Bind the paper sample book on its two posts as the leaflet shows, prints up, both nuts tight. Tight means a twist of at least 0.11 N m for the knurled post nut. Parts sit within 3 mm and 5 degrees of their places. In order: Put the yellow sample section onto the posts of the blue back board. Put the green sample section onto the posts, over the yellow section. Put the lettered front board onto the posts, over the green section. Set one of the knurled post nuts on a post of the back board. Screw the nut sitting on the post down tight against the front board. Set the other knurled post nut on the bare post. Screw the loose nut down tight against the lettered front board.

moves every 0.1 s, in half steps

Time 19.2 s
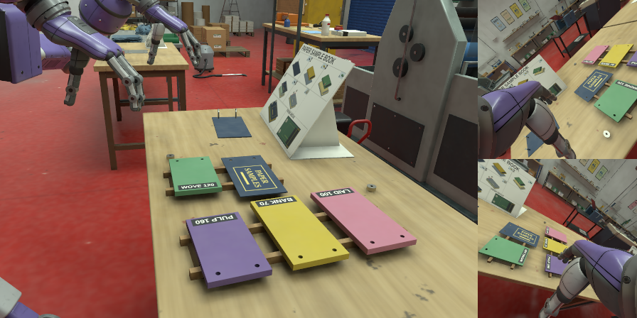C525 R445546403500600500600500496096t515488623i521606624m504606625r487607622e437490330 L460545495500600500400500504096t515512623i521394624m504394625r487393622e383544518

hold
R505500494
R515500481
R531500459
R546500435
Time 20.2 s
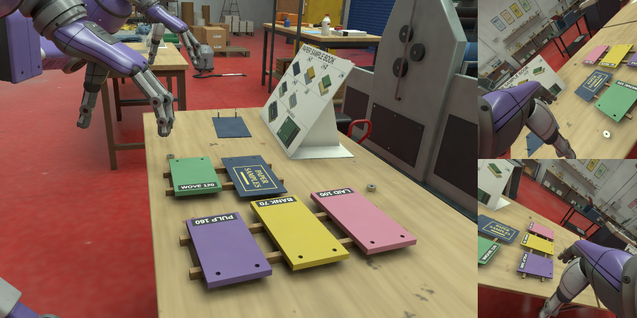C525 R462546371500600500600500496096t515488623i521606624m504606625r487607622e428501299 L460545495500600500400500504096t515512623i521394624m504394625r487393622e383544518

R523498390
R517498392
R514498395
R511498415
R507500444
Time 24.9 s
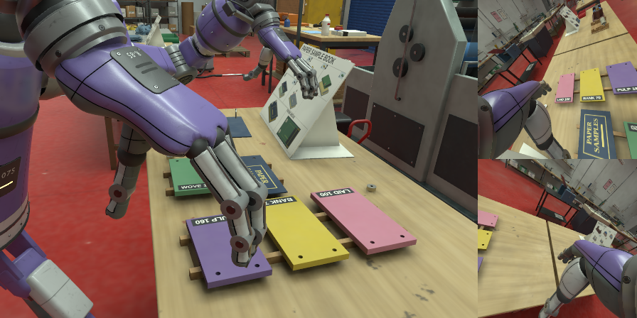C525 R489546312500600500595500470096t515488623i521606624m504606625r487607622e416514264 L523554451490600500427493568096t515536606i521371607m504370609r487369604e461549499

L505520452493550503500e536510477
L506516446494554501500e540508474
L507510444494554499500e543502472
L505506444494554497500e543496472
L504504446497554495500e540488474
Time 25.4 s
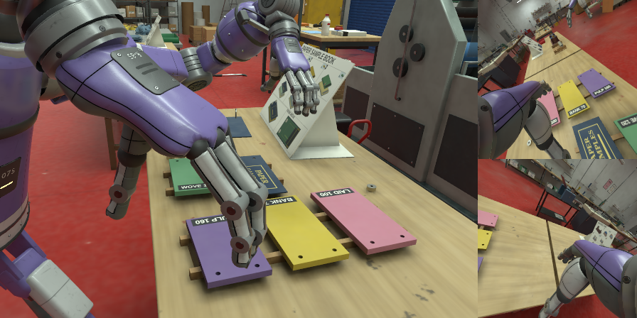C525 R489546312500600500595500470096t515488623i521606624m504606625r487607622e416514264 L524557437490600500469497595096t515536606i521371607m504370609r487369604e472550492

L504498448497552493500e539484474
L503494452495548493500e537482473
L503494456495544493500e532478477
L504492464497538493500e527478480
L503490468499534494500e525478480
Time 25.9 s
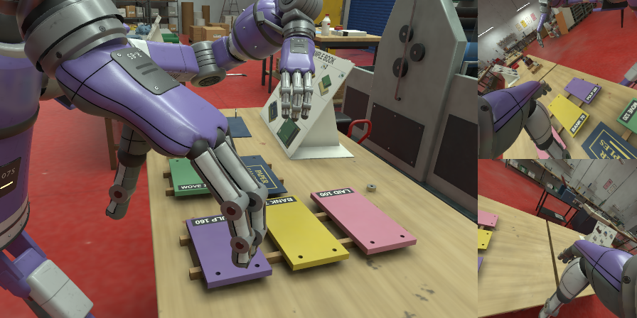C525 R489546312500600500595500470096t515488623i521606624m504606625r487607622e416514264 L526555425497600500510500600096t515536606i521371607m504370609r487369604e481545486

L502492474499528494500e521480483
L501492480499520496500e514482488
L500494486498516498500e509486491
L501496492498510498500e505488497
Le502496498
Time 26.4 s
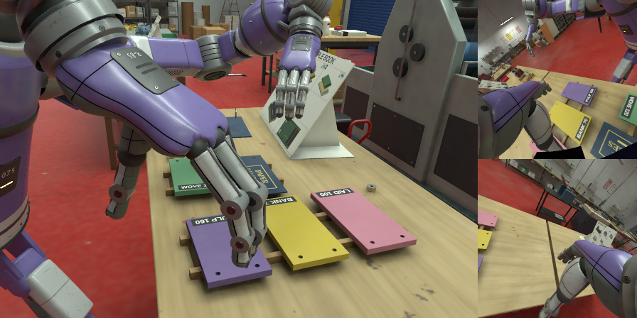C525 R489546312500600500595500470096t515488623i521606624m504606625r487607622e416514264 L526553421500600500525500597096t515536606i521371607m504370609r487369604e485541482

hold
hold
L501506496500504500500t500499501i500501501m500502501r500501501
L500514490500510500500t500494506i500506506m500508506r500507506
L501528480500520500500t500488509i500511510m500513510r500512510
